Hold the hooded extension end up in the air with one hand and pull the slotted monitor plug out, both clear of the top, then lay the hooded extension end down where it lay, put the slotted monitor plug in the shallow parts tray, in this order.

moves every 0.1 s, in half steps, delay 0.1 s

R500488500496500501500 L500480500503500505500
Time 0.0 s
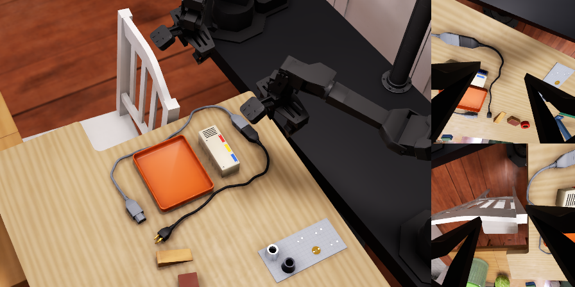C556 R494841549500600501554501416066 L547842493501600499554499416066

R503490497496504499500 L499482502505494503500
R510494492495512497500 L498484506509488504500
R524502481494528490500 L492492514520470503500
R539512469494546484500 L485500525531450502500
R552524458495558478500 L479506532539434500500
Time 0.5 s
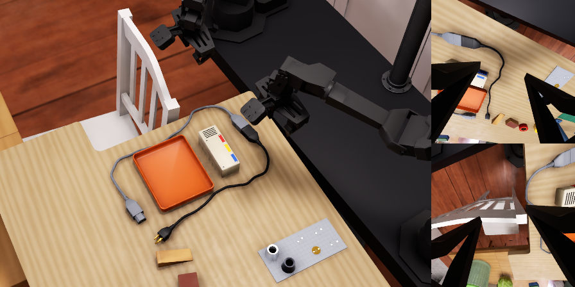C556 R496841549502600500549499413066 L546842494501600503559501419066

R560530452495564474500 L476508535544426499500
R563534450495568474500 L476506537546424500500
R564538453495568472500 L476502537546424500500
R564538453495568472500 L476494537547422502500
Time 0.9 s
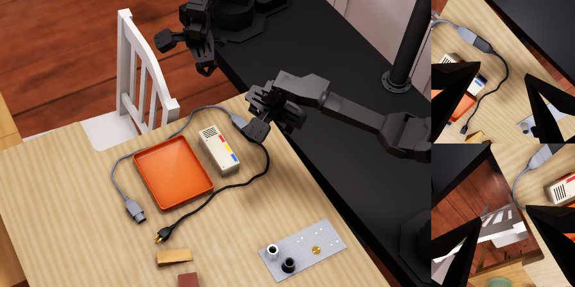C556 R504846542514599494516492402066 L543849500501598522585511449066

R564538453495568472500 L476490535548422505500
R562538452495568472500 L474490535548422505500
R562540452493570471500 L474490535548422505500
R560542452493570471500 L475492533547422504500
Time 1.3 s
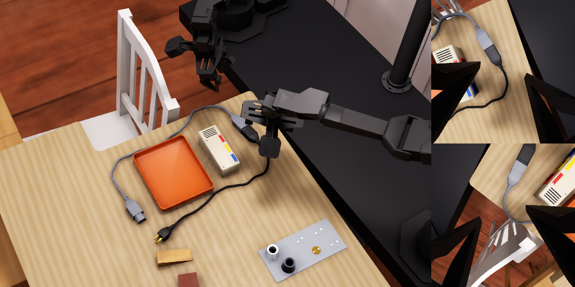C556 R513852535524596484476491403066 L539855506490590542599515492066

R556546453493570471500 L475492531547422504500
R549548457495566474500 L480492530544426505500
R541548463496560476500 L483490526542432505500
R530542471497550481500 L487484519536444505500
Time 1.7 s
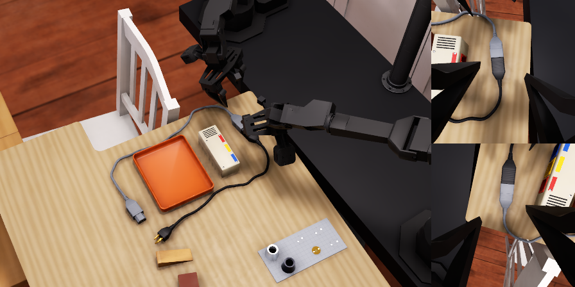C556 R521859527530591471439494421066 L535861511472580552593508537066

R522534481496536484500 L490476514527458507500
R513522489496522491500 L496468509519474507500
hold
R505504497499506498500 L499456504508494508500
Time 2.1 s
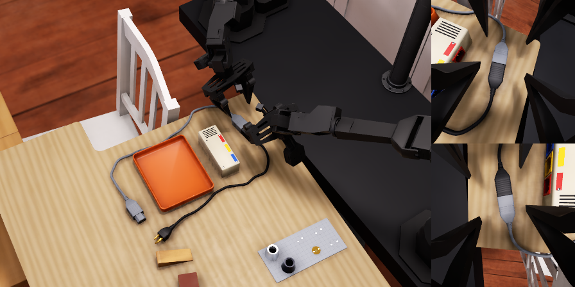C556 R525865524530588462423500436066 L533865513459574554580500560066

hold
hold
R504504493 L495462503
R504510486499502498500 L491476504
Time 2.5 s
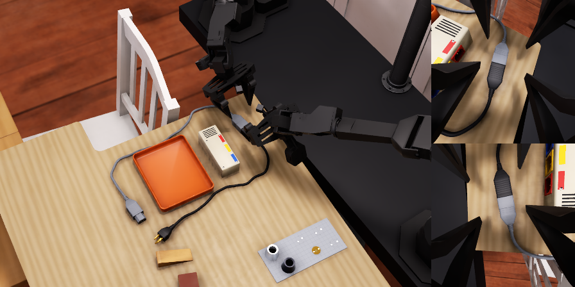C556 R525866524530587462421500438066 L533865513458573554578500562066

R506524479497504497500 L484502506502500509500
R507536473493506496493 L480534505500500506493
R507542473491506496500 L481560503499500504500
R507544481493508496487 L483566502498500501487
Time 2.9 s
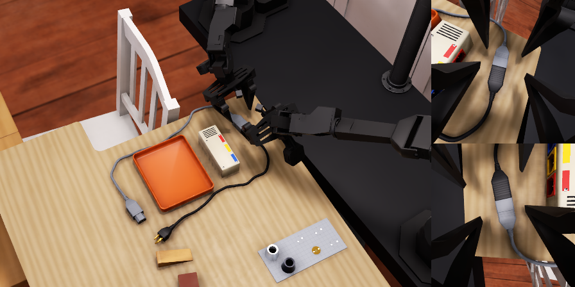C556 R526869521530587460420500440059 L532866514456571554579501562059

R505538489493508494500 L488554499
R504528493 L493538496
R501516496497504497500 L495520497499498502500
L497508497
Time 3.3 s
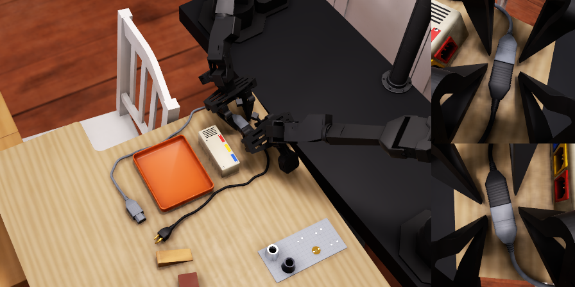C556 R527876519531584456418500442046 L530876515456572554579502561046

R499502498 L497500497
R499500498498502499460 L499496498501500502460
R499500498498500499460 L498496499501500502460
R498498499498500499460 L496494499499500502466
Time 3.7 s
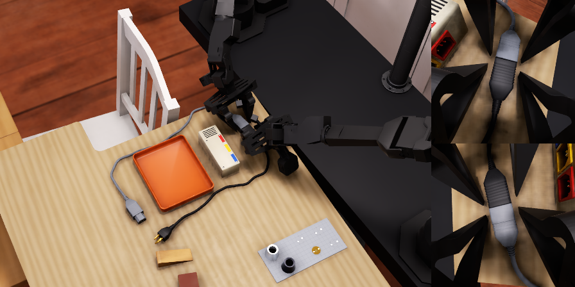C556 R527877519531584456418501443040 L530878514456572553579503561034

hold
R500498500
hold
hold
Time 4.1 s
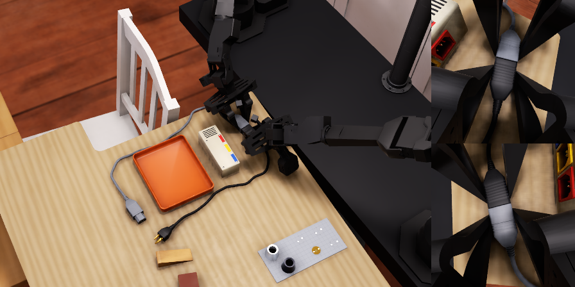C556 R527877519531584456418501443029 L530878514456572553579503561029

R499488498 L497484497501500502500
R497474497 L495468497
R493446494496502501500 L491440496503500505500
R488414491 L487408493502500507500
R483386485491500502500 L482376489
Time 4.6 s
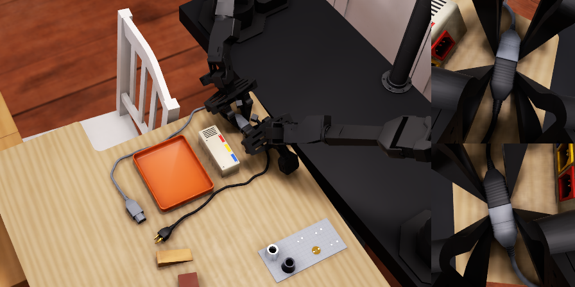C556 R527876519532585457418502443029 L530877515457573553579502561029

R477366484487500503500 L479356486505500514500
R477378484 L481364487
R481398487 L484382490
R484422492 L489406495
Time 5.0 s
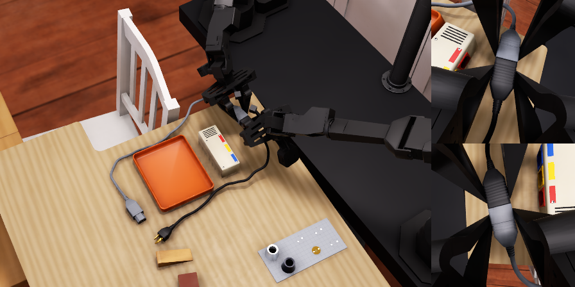C556 R525864518532584457418502442029 L528865513456573553579502561029

hold
hold
L494438498
L497440497
L501440488
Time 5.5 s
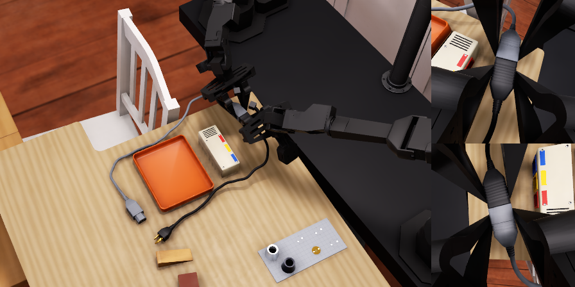C556 R525861517532584457418501442029 L528862513456573553579502561029

L510438478
L517440467
L519444458
L520448449503498511500
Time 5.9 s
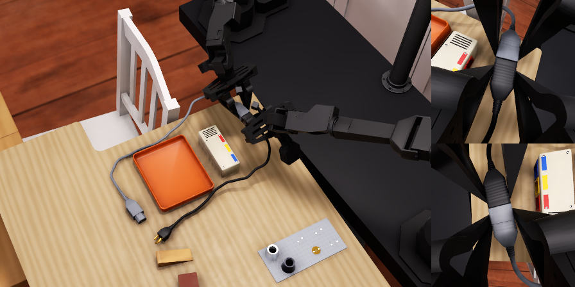C556 R527859516534583456419502442029 L530861512456572554579502561029

R468472502 L517450442
L517454436
L516458432
L516460432
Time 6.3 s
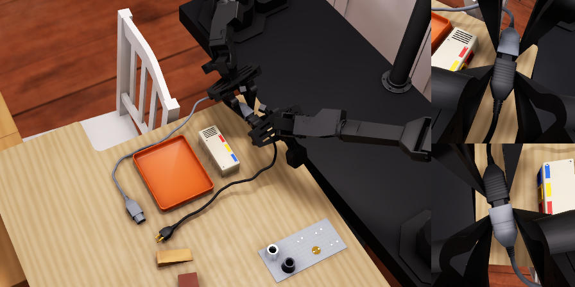C556 R528858516534582455419501442029 L534860508456571555580503560029

L519458453
L523458469
L519458476
L513458483
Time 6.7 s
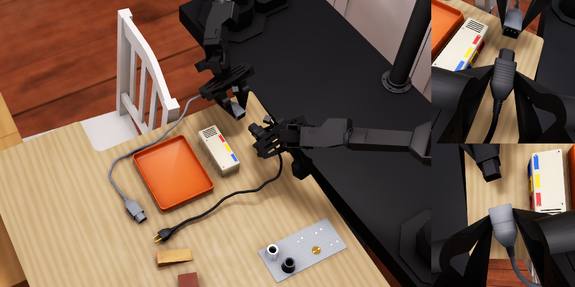C556 R524859516531584455418500443029 L536860500455571554579503561029

hold
hold
L503462497
R499474502
R503488505
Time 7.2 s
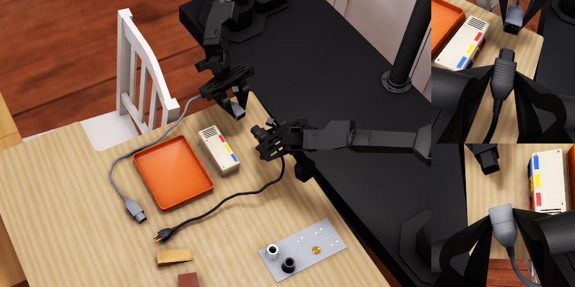C556 R524859516531584455418500443029 L537859498455571554579503562029

R507508506
R513538506494500500500
R521562508496500499500
R519574507
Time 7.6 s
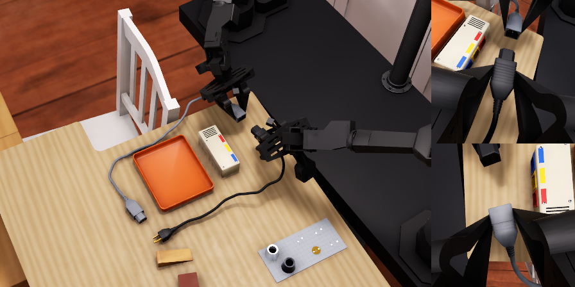C556 R524863517531583454418499443029 L537859498455571554579503562029

R515578506502500499500
R509560504
R506542502502500501524
R504524501
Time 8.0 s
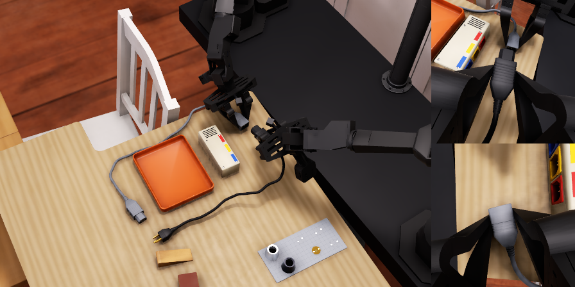C556 R526875518531584455418500443029 L537859498455571554579503562029

hold
hold
hold
R502498499
hold
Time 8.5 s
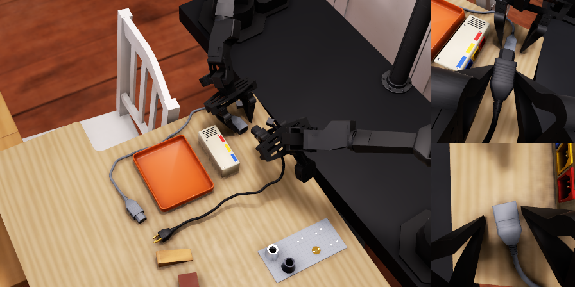C556 R527877519531584456418500443053 L537859498455571554579503562029

hold
R502486499 L487456493502498507500
R500468500 L469452484
R496436507 L433444472503496505500
R490398516 L398444463501494504500
R474368528489500501500 L373460456500492500500
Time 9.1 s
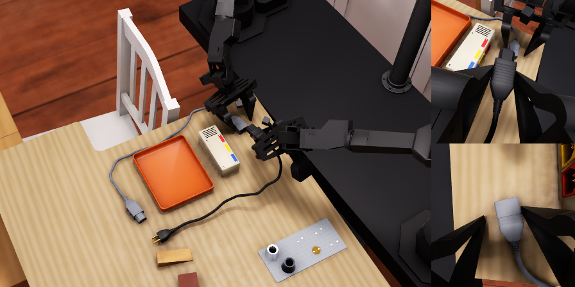C556 R527876521532586459418503443053 L533855496454571554578504562029

R462362544 L361472453498492499500
R453378554487500503500 L355486455498494499500
R451400560 L352498459498494499500
R457426553491500504500 L353516468498494499500
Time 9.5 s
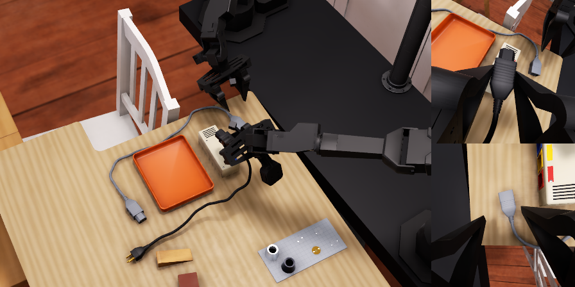C556 R521861527532585457418502442053 L512853490454572551576503565029

R468444541 L362534474499494498500
R481460526 L377552482499494498500
L394564486498494499500
L415568492498492499500
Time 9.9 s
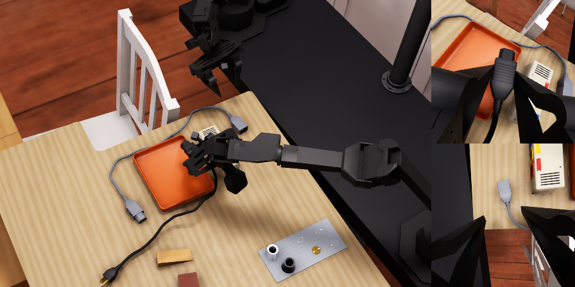C556 R517856533531585457418500443053 L491861487454574549574501568029

L433564495498492499500
R499474504 L453552498498492499500
L465538499498494499500
L477522502
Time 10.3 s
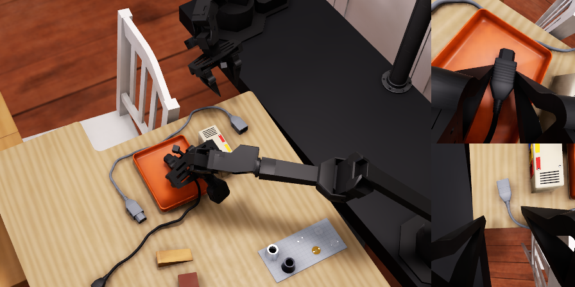C556 R516856533531585457418501443053 L482875486455577545571500571029

L484508504499496502500
L491500504499498502500
hold
hold
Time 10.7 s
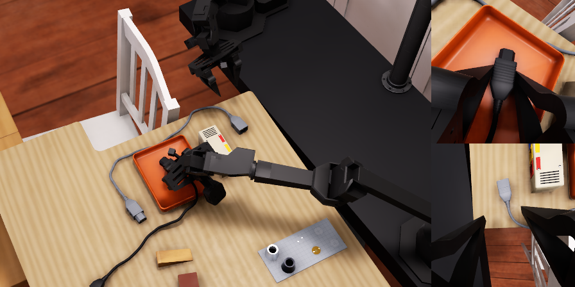C556 R516856533531585457418501443053 L479877486453577544569501572029

hold
L499500502500500500521
hold
hold
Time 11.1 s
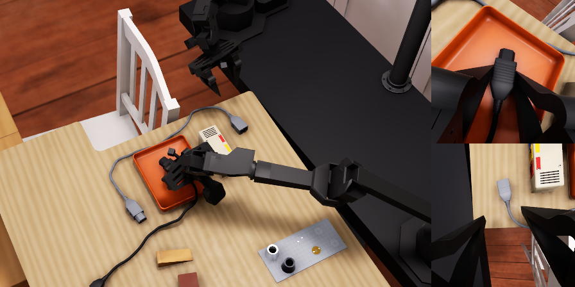C556 R516856533531585457418501443053 L479878486454577544569501572044

hold
L499490502
L500478500
L503462497499500504500
L511430489501500504500
L520394478500500506500
L530362466501498511500
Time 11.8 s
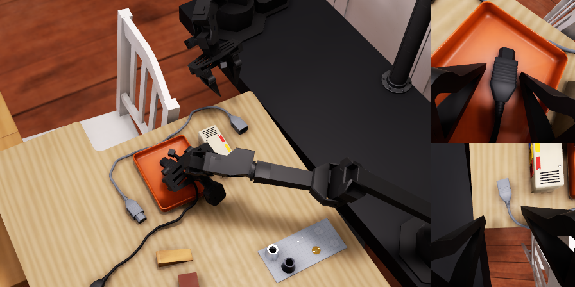C556 R516856533531585457418501443053 L480878486455577544570500572050

L538330458502498515500
L544314452503498519500
L547322446
L542348451504498518500
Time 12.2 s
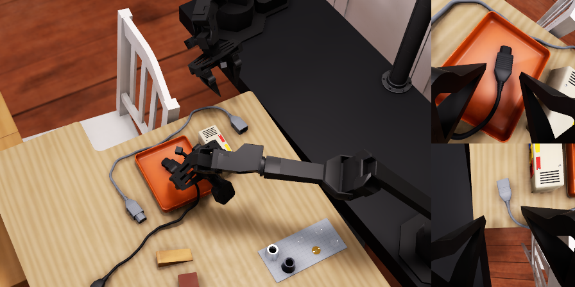C556 R516856533531585457418501443053 L486867481455578543570500572050

L535378460
L523406475502500515500
L514422487
hold
